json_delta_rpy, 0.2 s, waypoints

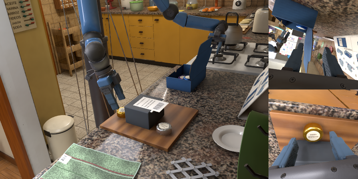R 359 -413 78, 29 10 -95, -32 95 1, 72. L 544 224 128, 6 -92 -39, 99 12 -11, 44. Base. Camera 921 -1085 542, -52 74 -43, 83 55 -8

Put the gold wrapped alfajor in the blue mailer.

{"right": {"position": {"x": 10.2, "y": 3.5, "z": -30.3}, "grip": 0.73}, "left": {"position": {"x": 0.2, "y": 0.2, "z": -0.1}}, "base": {"forward": -0.2, "left": 0.0, "turn_left": 0.0}}
